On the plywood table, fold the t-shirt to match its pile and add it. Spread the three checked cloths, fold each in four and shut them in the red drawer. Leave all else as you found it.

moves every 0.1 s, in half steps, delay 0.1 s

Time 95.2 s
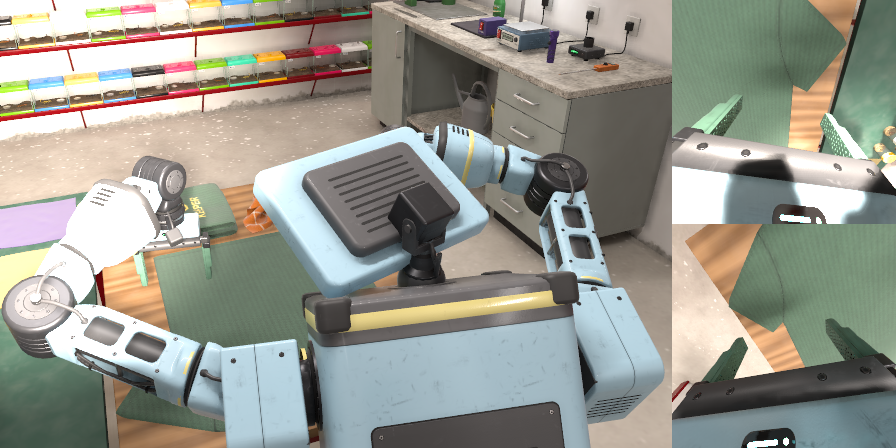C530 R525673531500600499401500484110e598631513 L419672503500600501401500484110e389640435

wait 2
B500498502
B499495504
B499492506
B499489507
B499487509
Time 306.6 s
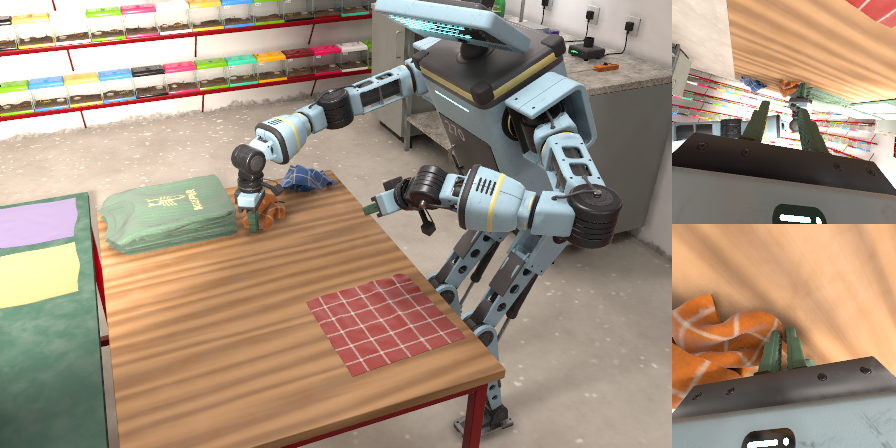C530 R438726637499600500483500401007e497652685 L518673573453557567418500443040e616645508

R501504508
R501504508
R501504508
hold
R501504506
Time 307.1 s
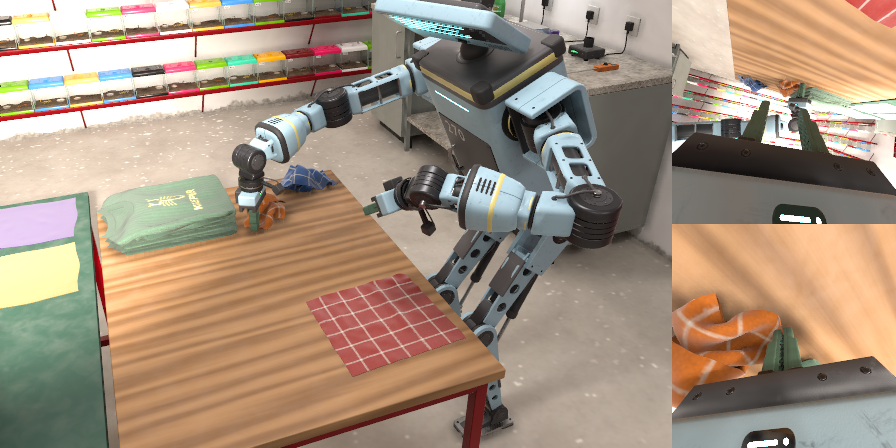C530 R439726639499600500483500401003e496652688 L518673572453557567418500443040e616645508

hold
hold
hold
hold
R500496502
R504486501501498504500e489484522
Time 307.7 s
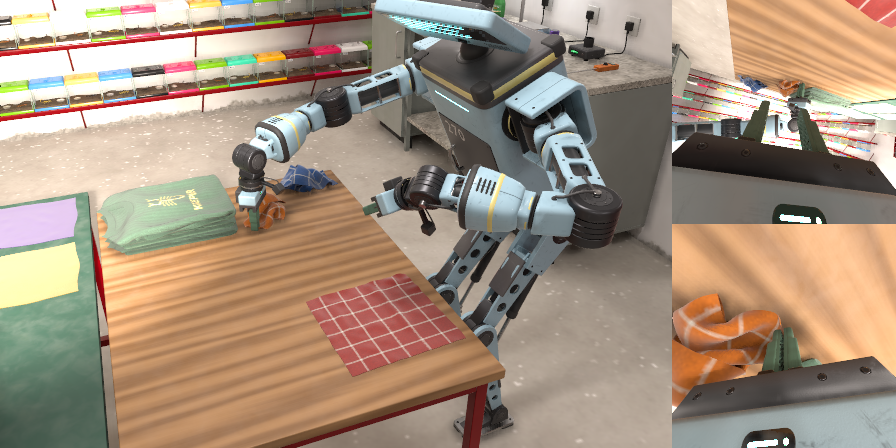C530 R439726639500600500483500401003e496653688 L518673572453557567418500443040e616645508

R506472499501496508500
R510464500501496508500 L500500500500498500500
R514458498502494510500
R516458497500492510500
R518456497500484510500 L500500500
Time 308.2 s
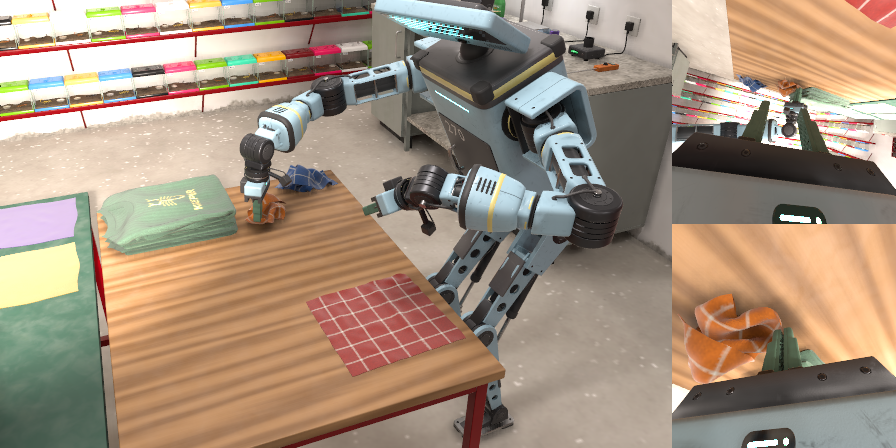C530 R442716639491600501488500401003e492646699 L518673572453557567418500442040e616644508

R520458497500478510500
R522458496500476510500
R524460496499476508500e495470531
R523458494499474508500
R523458494500474510500
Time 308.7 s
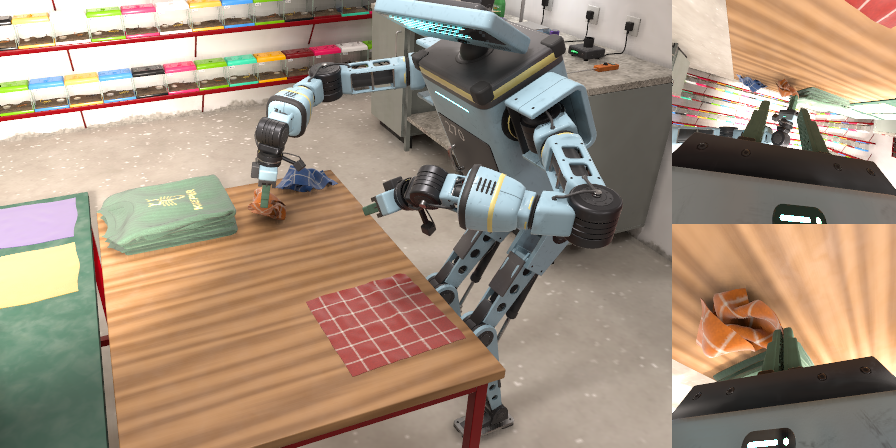C530 R448705638482598497511499401003e491638708 L518673572453557567418500442040e616645508

R524460496500476510500
R525460494500476510500
R525462494499474508500
R523462492499474508500
R521464494500476510500
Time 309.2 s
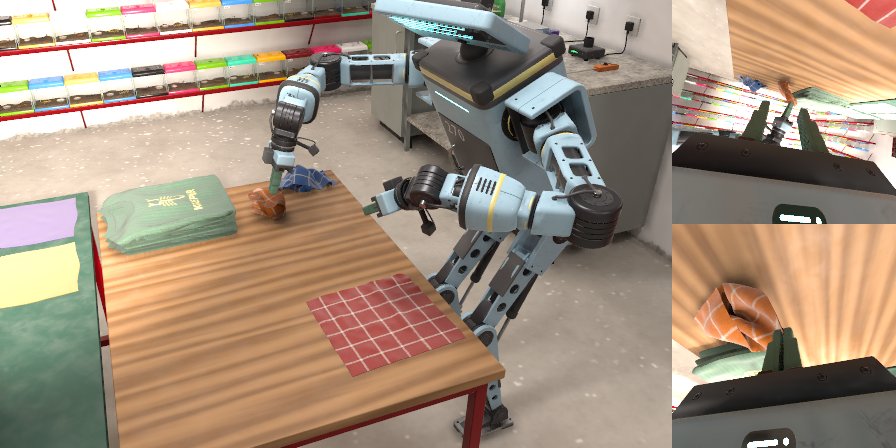C530 R454694636474596491534500406003e491633714 L518673572453557567418500442040e616645508

R519466493500476510500
R517468493500476510500e503474516 L500500500502500500500
R517468493502476512500e502476512 L498500500502500502500
R517468491502476514500 L498500500502500502500
R517472493504476512500 L500502500502500502500
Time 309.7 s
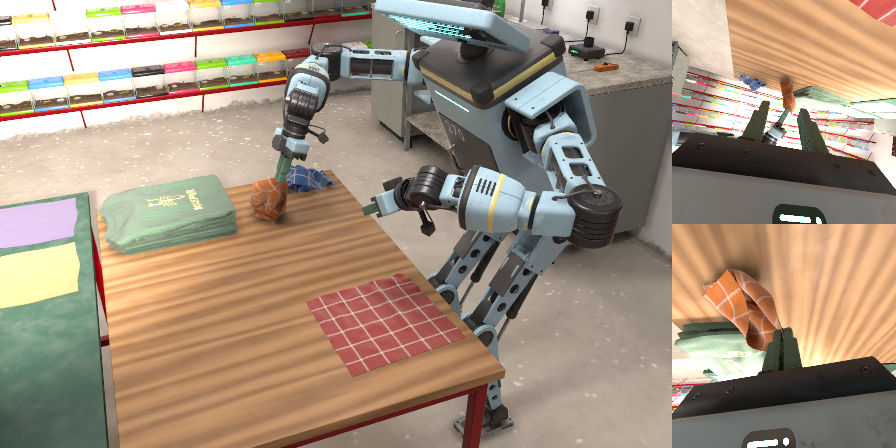C530 R460685634466593485554506416003e491628718 L518673573452556568418500442040e616645508

R517470491502476512500 L498500500502500502500
R517472491502476514500 L498500502504500501503
R517474491502476514500 L498500502
R515474491504476512500 L498500500503498504500
R515474491504476512500 L498500502503500504500
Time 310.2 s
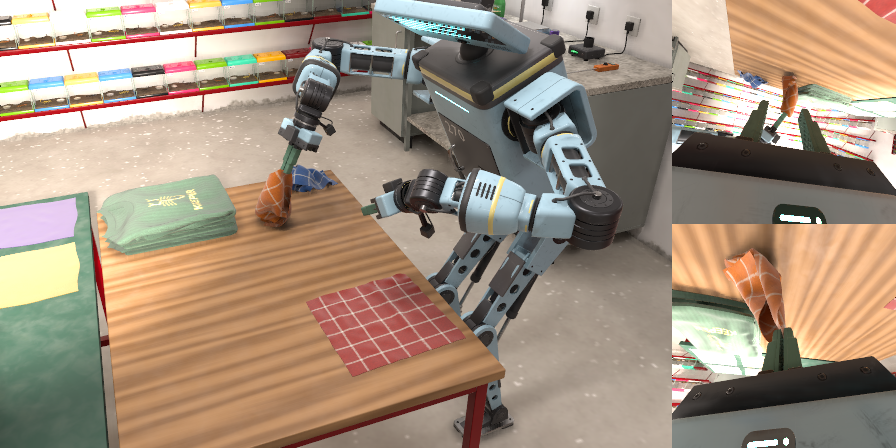C530 R464677631460589479571516431002e492624720 L517673573451553569419500442043e617645508

R517474491502476514500 L498502502502500502500
R517474491502476514500 L496502503502500502500
R515474493502476512500e504482510 L496502503502500502500
R515474491502476512500e504482510 L496502501502500502500
R515472491504476513500e503486508 L498502502502500502500
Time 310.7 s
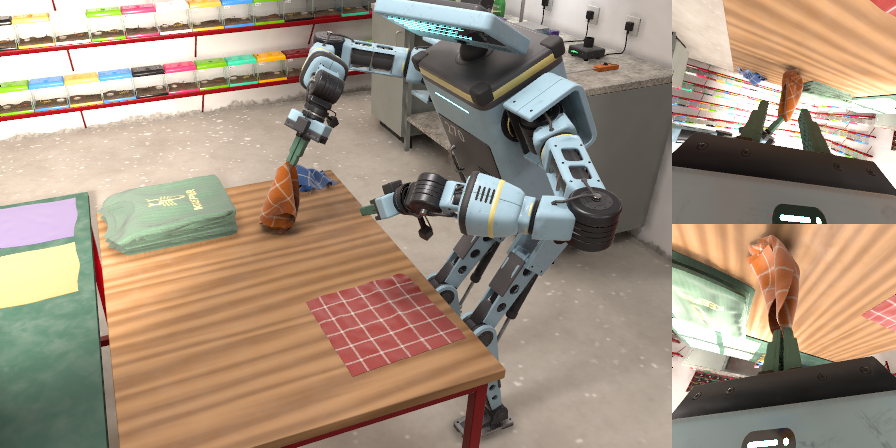C530 R468670629455584471582526449002e493620722 L516673573450551570418500442043e616647509

R514470489504476513500e505480503 L498500502502500502500
R512472490502476512500e505482505 L498502502502500502500
R513474492502476512500 L496504503502500502500
R515470491502476514500 L496504503502500502500
R515466491502476514500 L496502501502500502500
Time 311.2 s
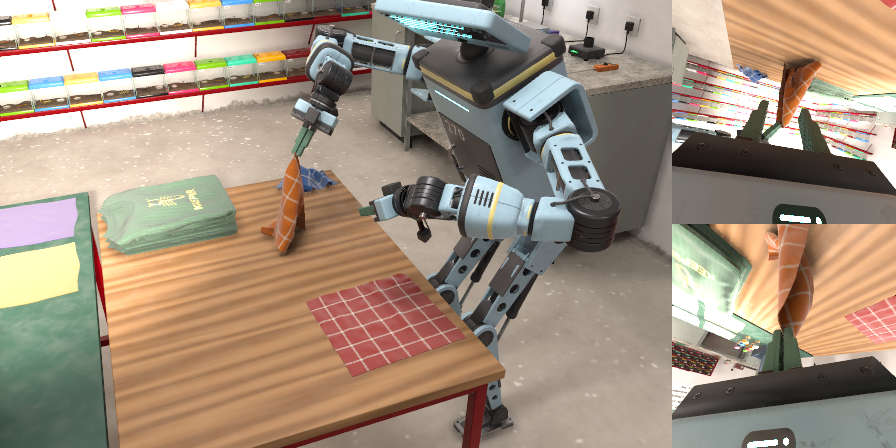C530 R472662627452579462587538470002e494616724 L516674574449549571418500442043e616647509

R514464489504478512500 L498502500504500501503
R514464489506478513500 L498502502505500503500
R514462489509478515500 L496502503505500505500
R513460492509480517500 L496502503507500505500
R513456492509480517500 L496502503507500505500
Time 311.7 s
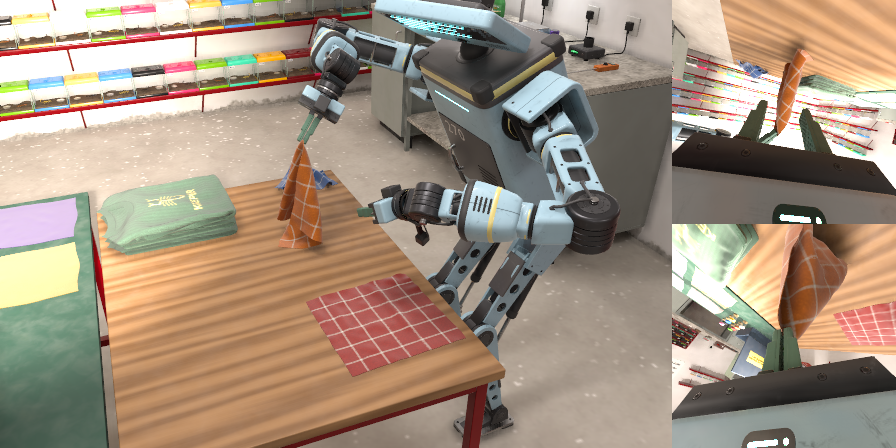C530 R475653624451576457586549489003e495612725 L515674575448544573418500442046e616648509

R515456491509480517500 L497502505507500505500
R515454491509480517500e511466494 L495502505507500505500
R511454492511482516500 L495502505507500505500
R509452492511482514500 L497502505507500505503
R507454495508482513500 L496502503505500505500
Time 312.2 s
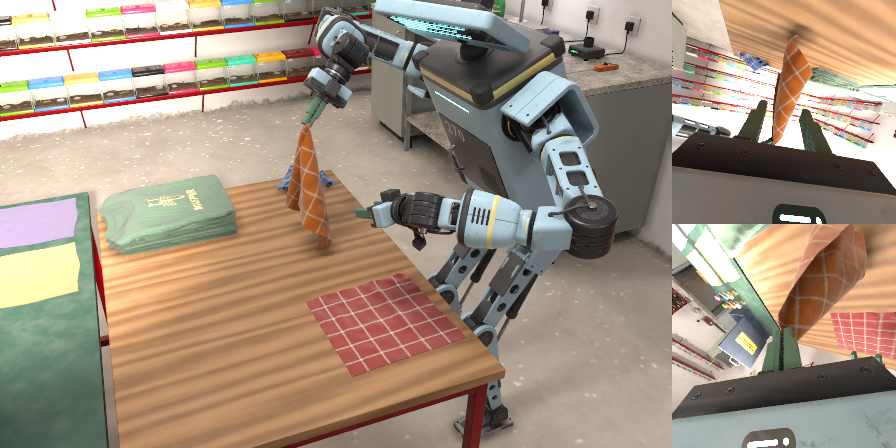C530 R479641622447572455578562509003e497604724 L514675576446537576418500442047e616651510

R504454497506484513500 L494504503505500503500
R500454498506490509500 L495502505507500503500
R500454498503496506500 L497502505507500503500
R502454498503496504500 L496504503505498503500
R502454500503496504500 L496504503505498503500
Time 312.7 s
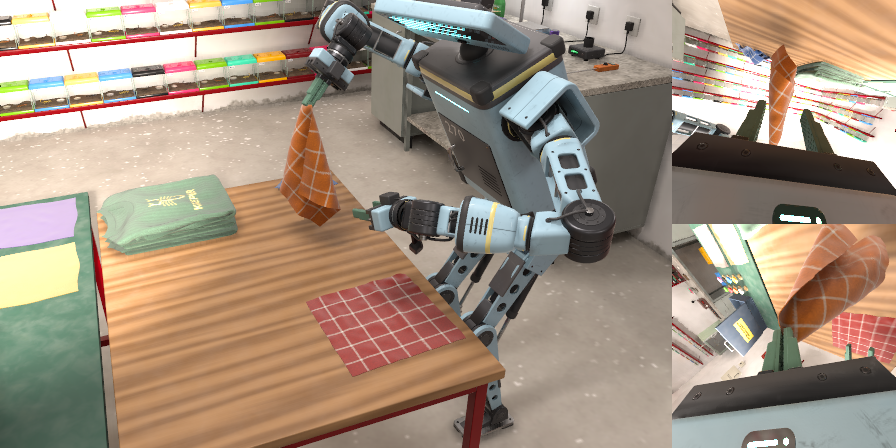C530 R479627621446570453570568520003e500598723 L512676577445531578419500442049e616654510

R502454500501496504500e512476498 L497502505505500503500
R500454500501498504500e512476498 L495502505505500503500
R500454500503498504500e512478496 L497502505505500503500
R500460498503496504500e510482496 L496502503505500503500
R500468500 L496502503503500504500
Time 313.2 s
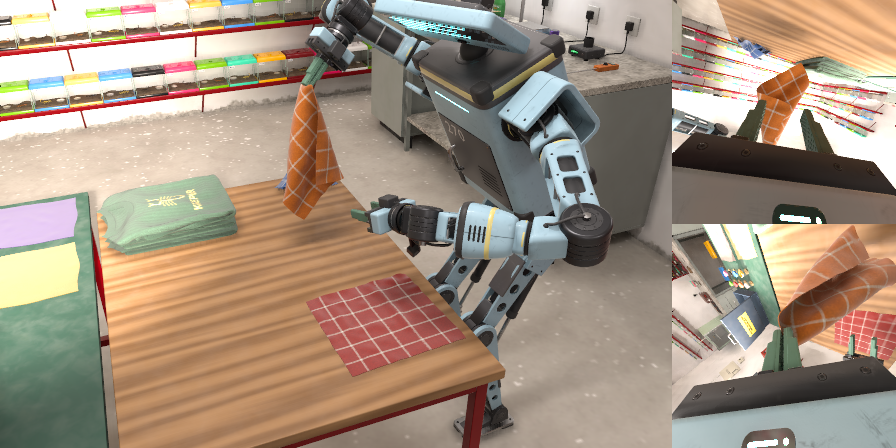C530 R479615621445569452567570524002e503592722 L511676578444525579419500442049e616657511

R500476500500498502500 L498502502502500502500
R500490500
R500498500500500502500
hold
hold
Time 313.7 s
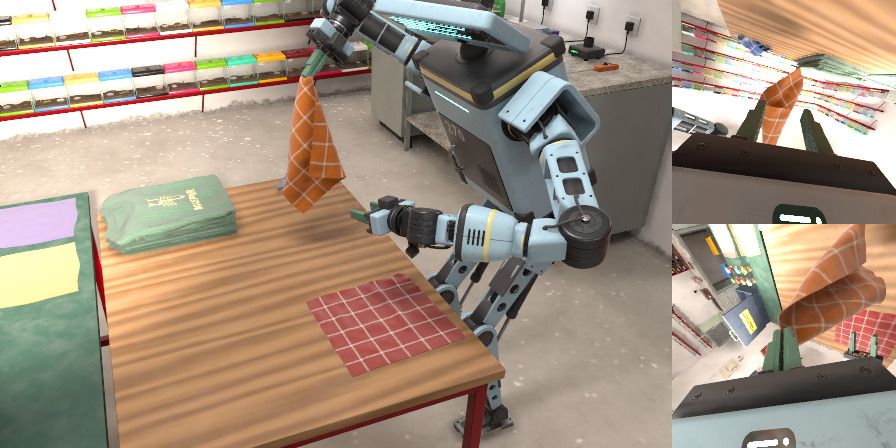C530 R479612621445568452566571525002e503591722 L511677578444524579419500442049e616658511

hold
hold
hold
hold
hold
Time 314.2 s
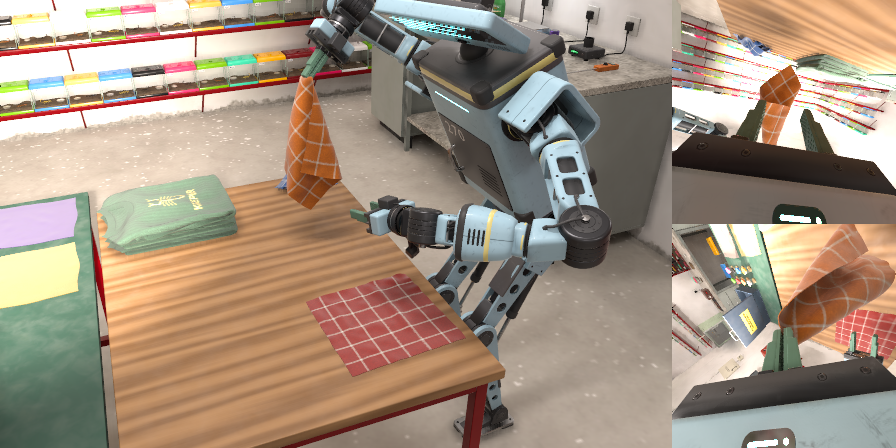C530 R479612621445568452566571525002e503591722 L511676578444524579419500442049e616658511

hold
hold
hold
hold
hold
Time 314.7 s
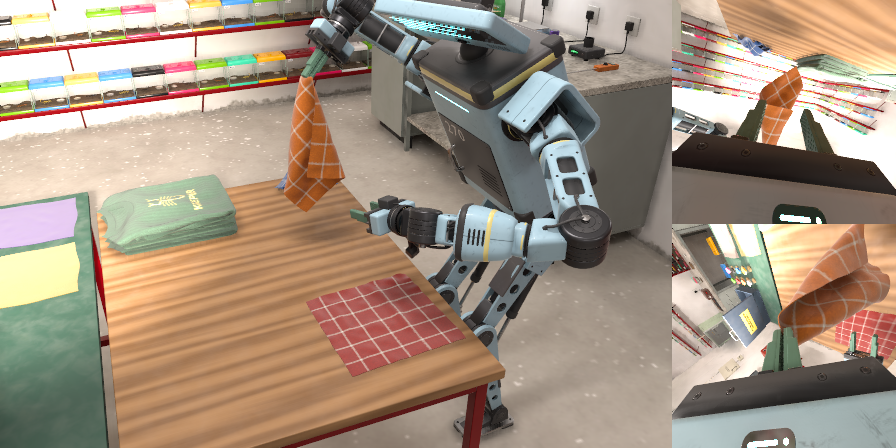C530 R479612621445568452566571525002e503591722 L511676578444524579419500442049e616658511

hold
hold
hold
hold
hold
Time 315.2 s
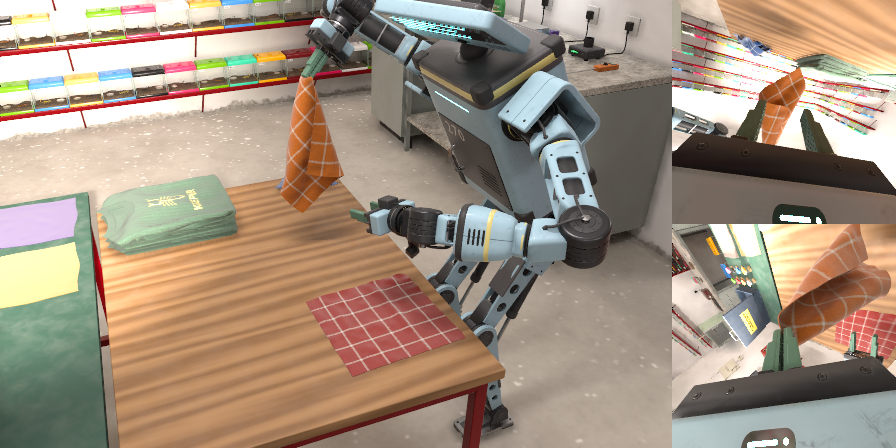C530 R479612621445568452566571525002e503591722 L511676578444524579419500442049e616658511

hold
hold
hold
hold
hold
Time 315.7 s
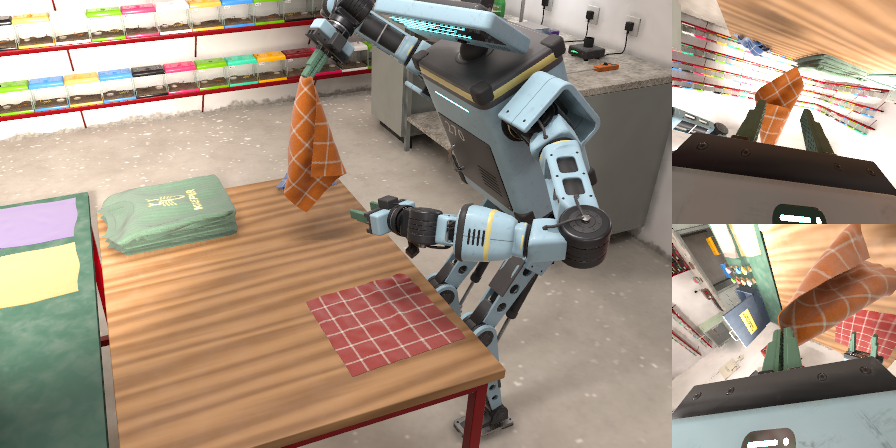C530 R479612621445568452566571525002e503591722 L511676578444524579419500442049e616658511

hold
hold
hold
hold
hold
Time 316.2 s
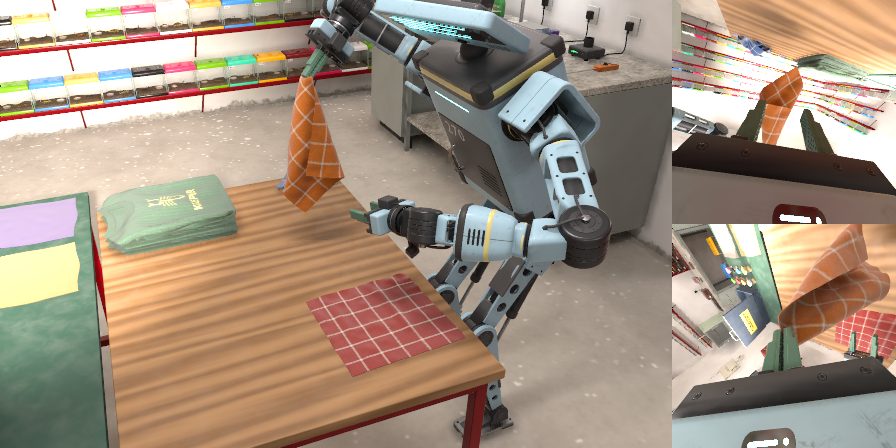C530 R479612621445568452566571525002e503591722 L511676578444524579419500442049e616658511

hold
hold
hold
hold
hold
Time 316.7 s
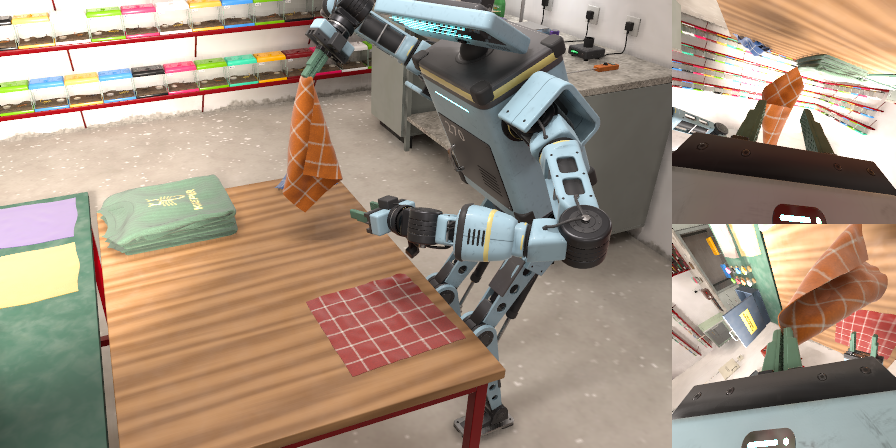C530 R479612621445568452566571525002e503591722 L511676578444524579419500442049e616658511

hold
hold
hold
hold
hold
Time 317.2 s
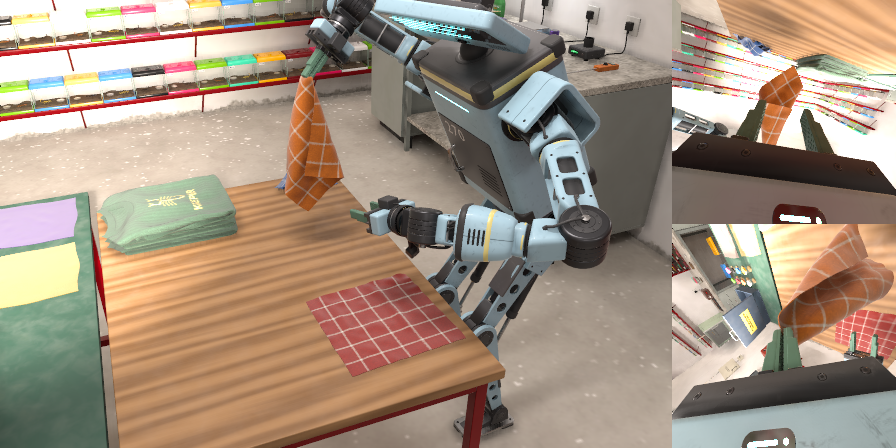C530 R479612621445568452566571525002e503591722 L511676578444524579419500442049e616658511

hold
hold
hold
hold
hold
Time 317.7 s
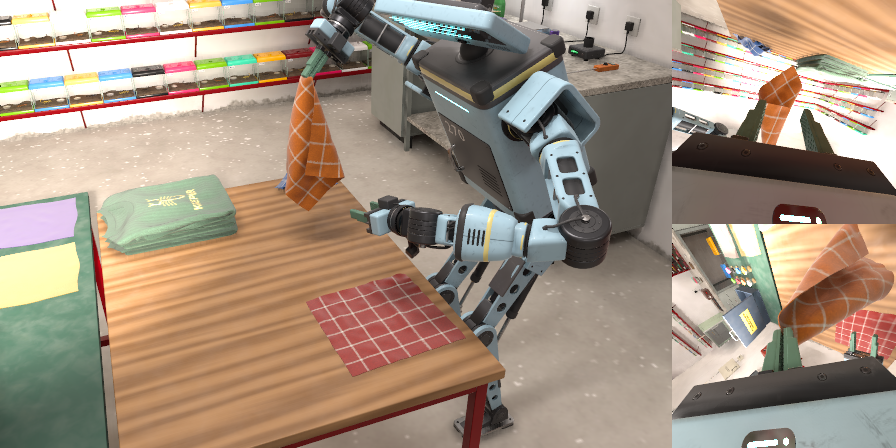C530 R479612621445568452566571525002e503591722 L511676578444524579419500442049e616658511

hold
hold
hold
hold
hold
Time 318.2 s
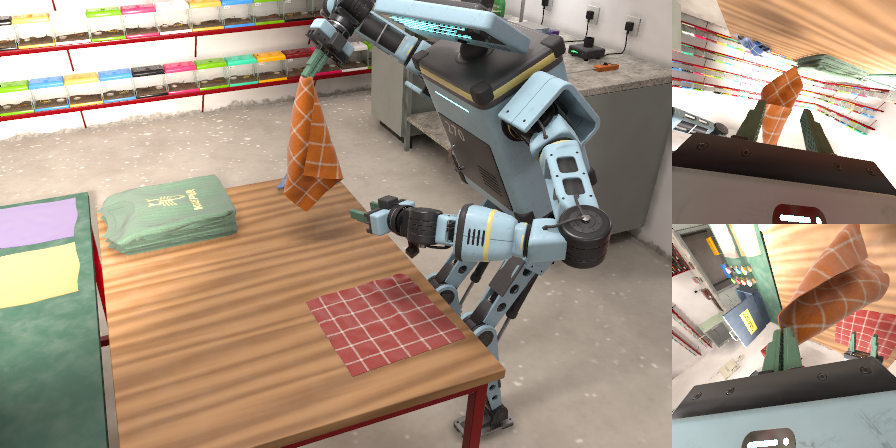C530 R479612621445568452566571525002e503591722 L511676578444524579419500442049e616658511

hold
hold
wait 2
R500498500500498500500 L498498502
R500498500500494500500 L497498505502502502500
R498500500500490500500 L495498507
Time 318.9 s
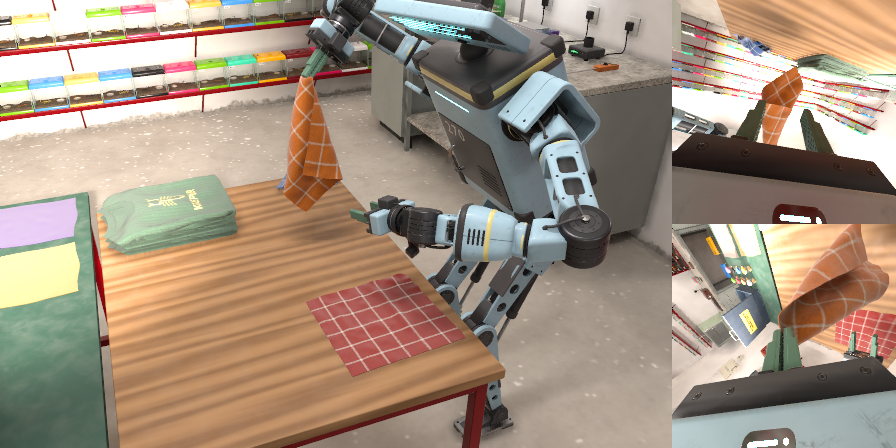C530 R479611621445568451566571525002e503591723 L511676578444524579418500442049e615658512

R498500500500486500500 L493496509502504502500
R500500498500484500500 L492494512505504503500
R500500498500484500500 L490494514505504503500
R500500500500484500500 L490496514505504503500
R500500500500484500500 L492494512505502503497
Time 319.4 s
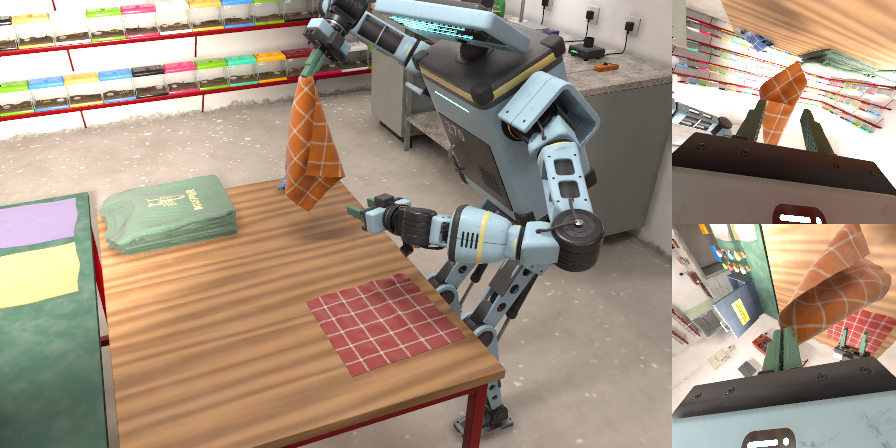C530 R479612620452568445562571533002e502594725 L509675581446520582417500445049e612661513

R500500500500484500500 L492494513504502501500
R500500500500482500500 L492494512504504501500e484504503
R500500500500482500500 L492496512505504503500
R498500500500484500500 L492494513505504503500
R500500498500484500500 L492494512505504503500
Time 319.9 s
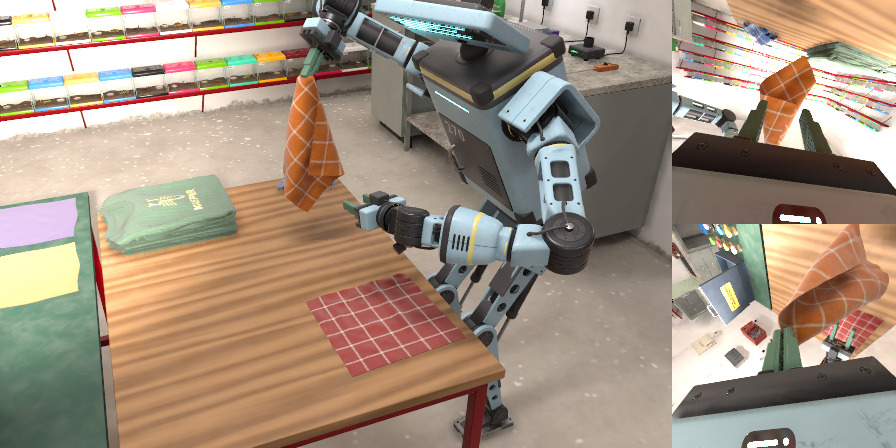C530 R479611621462568437556571543002e500599728 L507674585448515584415501448046e608664514

R500500500500484500500 L490494512505504503500
R500500500500484500500 L490496514504504501500
R500500500500484500500 L492494512504502501497
R500500500500482500500e499506504 L492494512505502503500
R500500500500482500500 L492494512505504503500
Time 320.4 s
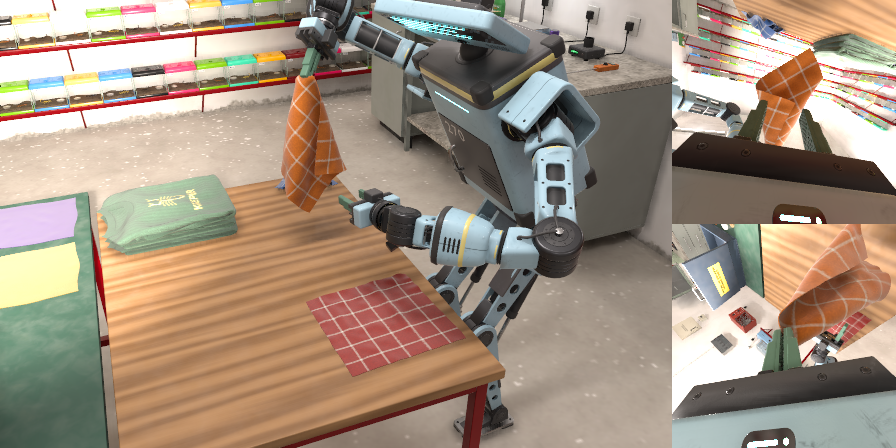C530 R479611620471568433549571550002e499602729 L505672588451511586413501450045e605667516

R500500500500484500500 L492494513505504503500
R500502500500484500500 L490494512505504503500
R502500502500484500500 L492496512504504501500
R502500502500484500500 L492496513504504501500
R500500500500484500500 L492494512505502503497
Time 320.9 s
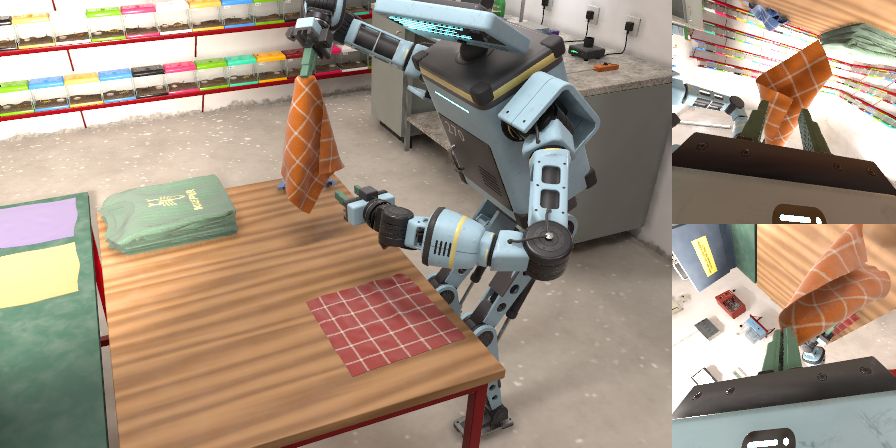C530 R479611621483568429540571558002e498605730 L502671591454505589411501454043e600670518

R500500500500482500500 L492494512505502503500e488522516
R500500500502484500500 L492496512505504503500
R500502500502486500500 L492496512
R500500500500488500500 L493496507502502502500
R500500502500492500500 L497498505
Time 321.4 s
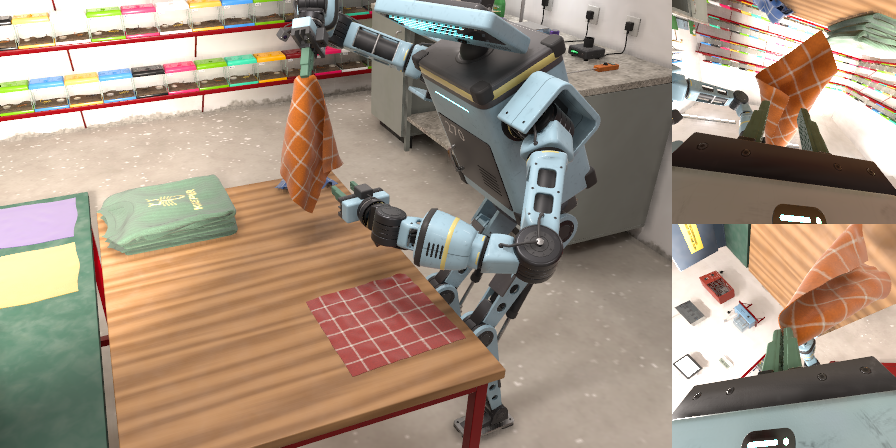C530 R479612621493568427531571564002e497608728 L500669594456501590410500456040e597674522

hold
hold
hold
hold
hold
hold
